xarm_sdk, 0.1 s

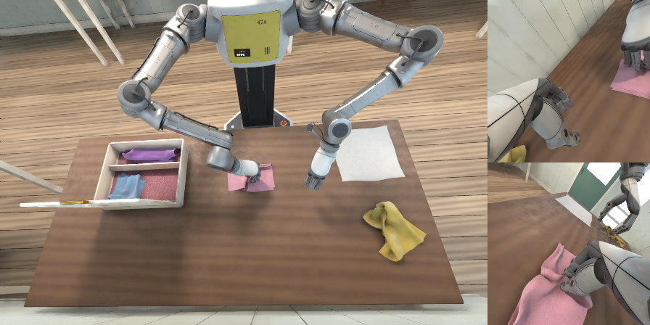R 576 -37 22, 0 -1 -100, 0 100 -1, 0, tips 17 40 136, 25 57 136, 7 56 137, -11 52 132. L 627 209 102, 0 0 -100, -91 42 0, 53, tips 13 -17 134, 25 -85 135, 6 -86 136, -11 -86 132. Base. Camera 993 12 999, -44 -7 -89, 1 100 -9
right.set_servo_cartesian([576.4, -36.7, 21.8, -179.5, 0.1, 179.9])
right.set_gripper_position(0)
right.move_thumb(16.7, 40.4, 135.6)
right.move_index(24.8, 56.6, 136.3)
right.move_middle(6.6, 55.9, 136.6)
right.move_ring(-11.2, 51.9, 131.8)
left.set_servo_cartesian([626.5, 208.6, 102.3, -179.9, 0.0, -114.8])
left.set_gripper_position(431)
left.move_thumb(13.0, -16.6, 134.2)
left.move_index(25.2, -85.1, 135.5)
left.move_middle(6.2, -85.8, 135.7)
left.move_ring(-11.4, -86.1, 131.7)
base.move(0.0, 0.0, 0.0)

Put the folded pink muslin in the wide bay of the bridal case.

right.set_servo_cartesian([576.4, -36.6, 32.2, -179.5, 0.1, 179.9])
right.move_thumb(19.7, 67.3, 124.7)
right.move_index(21.9, 42.2, 130.5)
right.move_middle(5.9, 46.9, 132.3)
right.move_ring(-11.2, 52.3, 131.6)
left.set_servo_cartesian([626.4, 208.6, 102.4, -179.9, 0.0, -114.8])
left.set_gripper_position(434)
left.move_thumb(13.3, -16.3, 134.2)
left.move_index(25.1, -85.3, 135.5)
left.move_middle(6.2, -85.9, 135.7)
left.move_ring(-11.4, -86.2, 131.7)
base.move(0.1, 0.0, 0.0)
